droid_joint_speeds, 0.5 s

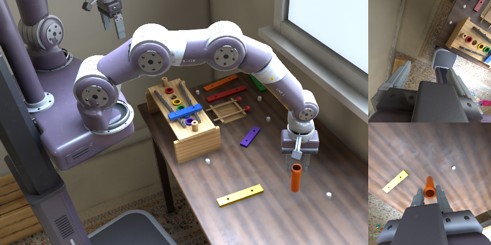R joints 36 62 18 62 0 37 -81, 464 -484 872, 1 -1 -100, 71 -70 1, 33. L joints 23 5 28 113 0 34 -24, 345 311 1064, 0 0 -100, 0 -100 0, 94. Torso joints 793. Base. Camera -196 -965 1743, 40 64 -65, 80 -60 -10

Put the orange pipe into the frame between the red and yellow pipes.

[-0.38, -0.62, 0.26, 0.63, 0.00, -0.28, 0.39, 1.00, 0.00, 0.00, 0.00, 0.00, 0.00, 0.00, 0.00, 0.00, 0.000, 0.000, 0.000, 0.000]
